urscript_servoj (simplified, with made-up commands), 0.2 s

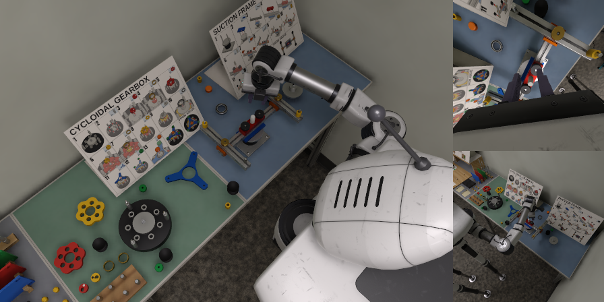R joints 91 99 -80 108 -83 92 -110, 639 -286 203, 10 -5 -99, -79 -62 -4, 33. Torso joints 682. Base. Camera 215 292 1227, 31 -33 -89, -70 -71 1
servoj([1.5881, 1.7323, -1.3950, 1.8864, -1.4448, 1.6099, -1.9142])
rq_move(179)
set_torso([0.682])
set_base([0.000, 0.000, 0.0000])

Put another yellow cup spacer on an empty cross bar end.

servoj([1.4671, 1.7188, -1.4391, 1.7851, -1.5262, 1.5502, -1.9807])
